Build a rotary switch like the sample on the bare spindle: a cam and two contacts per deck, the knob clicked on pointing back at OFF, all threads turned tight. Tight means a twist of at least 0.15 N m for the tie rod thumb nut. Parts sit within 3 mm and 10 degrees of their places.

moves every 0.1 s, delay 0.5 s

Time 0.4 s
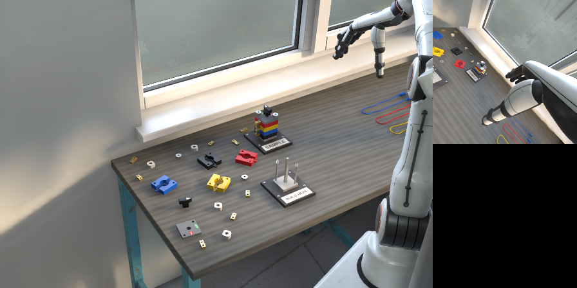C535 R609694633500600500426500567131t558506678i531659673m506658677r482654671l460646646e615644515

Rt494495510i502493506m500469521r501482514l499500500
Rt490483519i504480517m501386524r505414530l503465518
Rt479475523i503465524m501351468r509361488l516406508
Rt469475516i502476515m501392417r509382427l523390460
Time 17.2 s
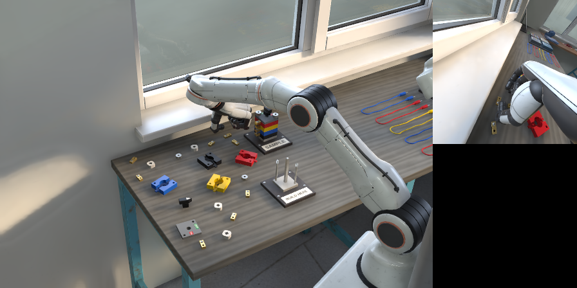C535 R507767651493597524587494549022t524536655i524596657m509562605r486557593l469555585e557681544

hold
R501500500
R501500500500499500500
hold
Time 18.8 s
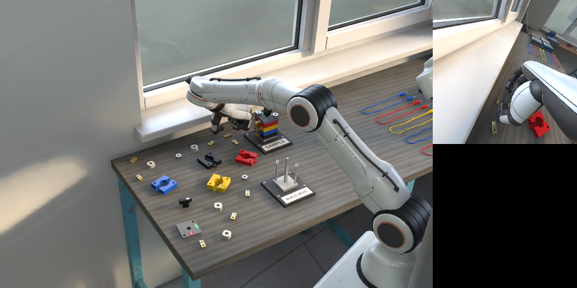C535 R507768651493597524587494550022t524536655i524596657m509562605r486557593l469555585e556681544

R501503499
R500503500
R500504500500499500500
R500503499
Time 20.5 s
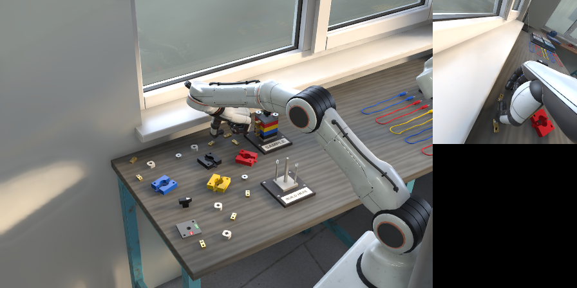C535 R507772651492597524586494550022t524536655i524596657m509562605r486557593l469555585e556682545

R499506502500499500500
R499510503
R499511503
R499509502
R500505500
hold
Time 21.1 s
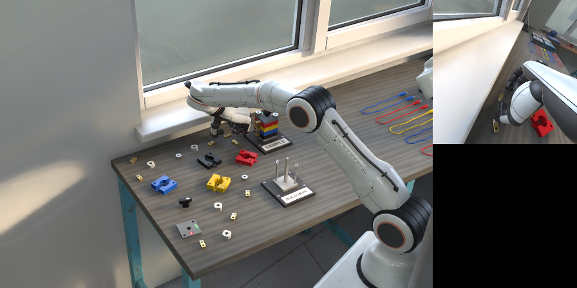C535 R507772651492597524586494550022t524536655i524596657m509562605r486557593l469555585e556682545

hold
hold
hold
R501500500
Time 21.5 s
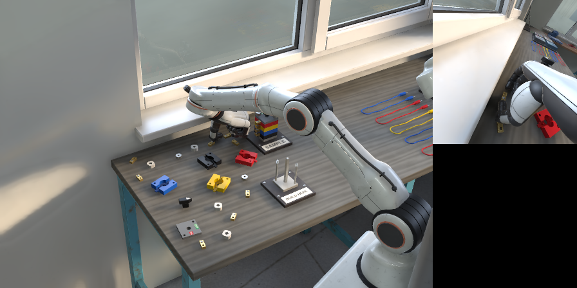C535 R506777652492597524586494551022t524536655i524596657m509562605r486557593l469555585e555685546

R501501500
R501502500
R501503499
R501499499
Rt499501500
hold
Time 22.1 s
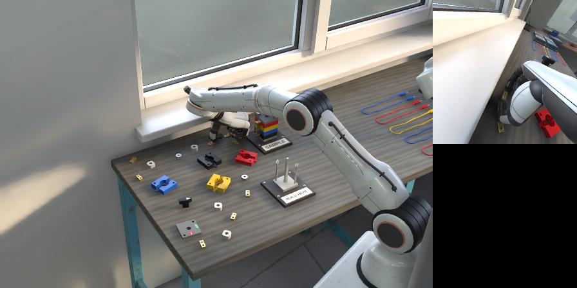C535 R506777652492597524586494551022t524536655i524596657m509562605r486557593l469555585e555685546

hold
hold
hold
hold
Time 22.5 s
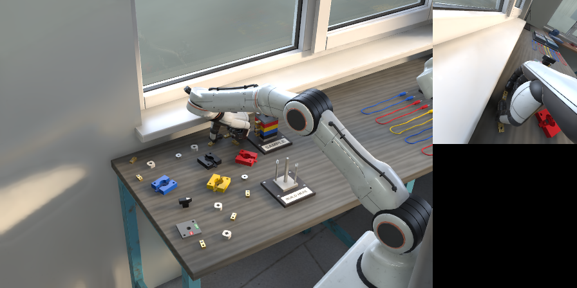C535 R506778652492597524586495551021t524536655i524596657m509562605r486557593l469555585e555685546

hold
Rt500500499
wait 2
R500497499501501500500t500505500i500495500
R500496499i501495500
Ri501495500
Ri501495500
Ri500495500
Rt500502501i500495500
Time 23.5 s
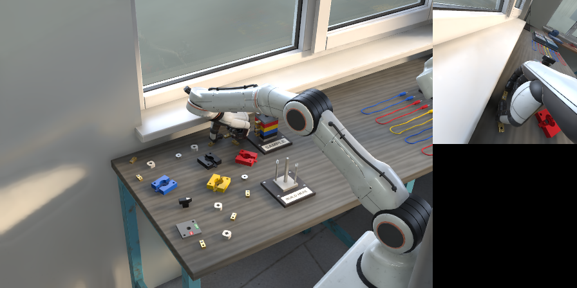C535 R506778652492597524586494551021t524537654i524596657m509562605r486557593l469555585e555685546

Rt500503501i500495500
Rt501504500i501495500
Rt500500499i500499499
Rt501503498i501496498m500500499r500500499l501500499
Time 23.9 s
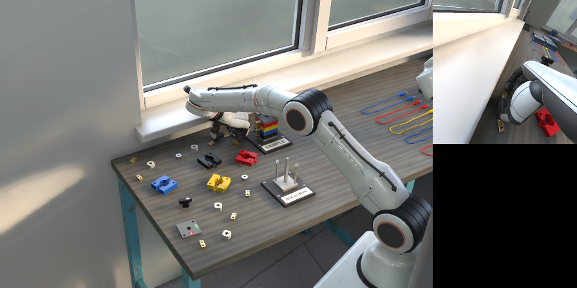C535 R506777652492597525586494550012t524542654i525589657m509562605r486557593l469555585e554685546

Rt501507497i501493496m500500496r500500496l501501496
Rt501509497i502491496m500500495
R501498499m500500495r500500496l501501496
R501494498t501511496i502490496m500500496r500500496l501501497
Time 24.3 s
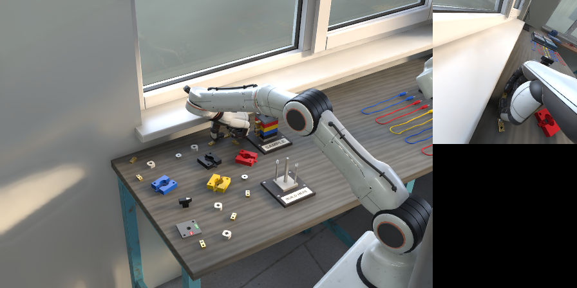C535 R506777652492597525586494550009t524543655i525586658m509562605r486557593l469555585e554685546

R500490493499499500500m500500496r499500496l501501497
R498483481498496499500m500500496r499501496l500501497
R496478469497493498500i501490495m500500496r500501496l500500497
R494479458496490497500m500500496r500501496l500501497
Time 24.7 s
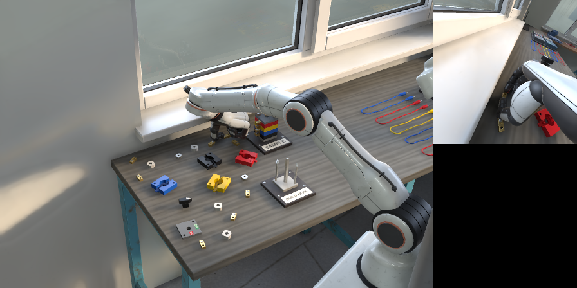C535 R506777652492597525586494550009t525543655i526585657m509562600r486557589l470556581e554685546

R494485452495489496500m500500496r500501497l500501497
R493490448495488496500
R493494448496488495500m500501497r499502498l500501498
R493495447495488495500
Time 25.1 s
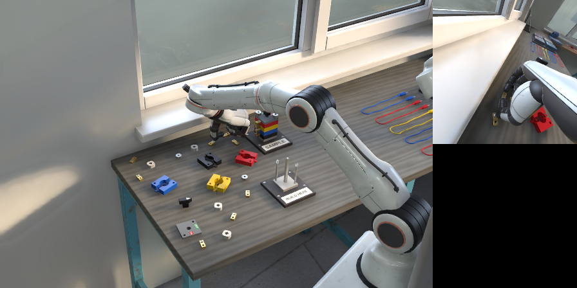C535 R505772646492597523584494554009t525543655i526585657m509562595r486557584l470558577e556681543

R493496448495488495500
R493496447495487495500m500501500r500502499
R493497447496487495500
R493501449496488495500
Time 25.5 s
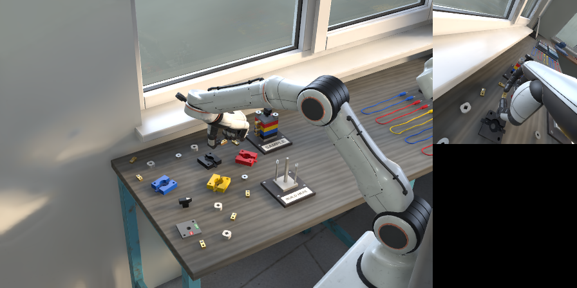C535 R502766625494599516573493568009t525543655i525585657m509562591r486558581l469559574e560668532

R493506452496489495500
R494510459496491495500
R495512469497493496500
R497511481498496498500
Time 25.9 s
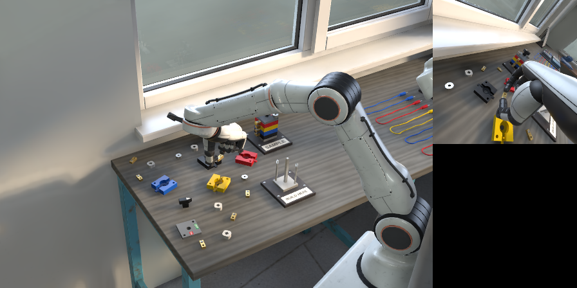C535 R499765601499599510558492581010t525543655i525585657m509563589r486560579l469560572e564659520

R499509490
R501504497499499500500
R501501500
hold
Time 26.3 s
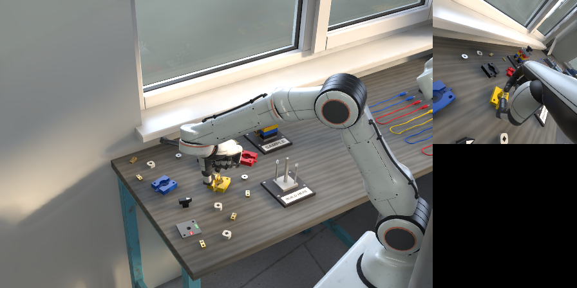C535 R496768582505600507544492589010t525543655i525585657m509564589r486561579l469560572e565656511

hold
R501499500
hold
hold
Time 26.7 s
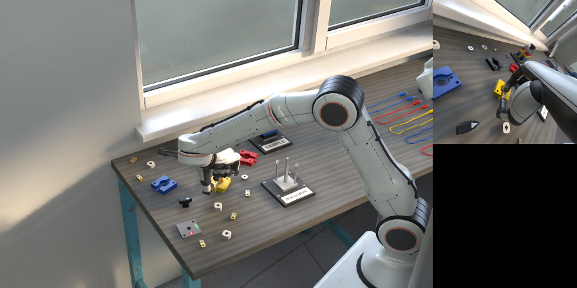C535 R495772578507600506541492591010t525543655i525585657m509564589r486561579l469560572e564656510

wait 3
R501500500
R501500502500499501500
R500501502
R501502501
R501502500
R500500500
R500499500501500501500
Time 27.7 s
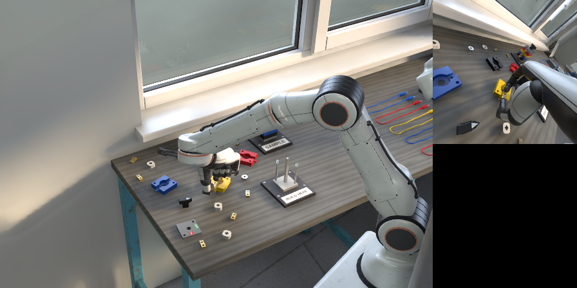C535 R495772578507600505541492591010t525543655i525585657m509564589r486561579l469560572e564656510

R501499500502500504500
R502499500503501507500
R502499500503501509500
R502500499504501510500
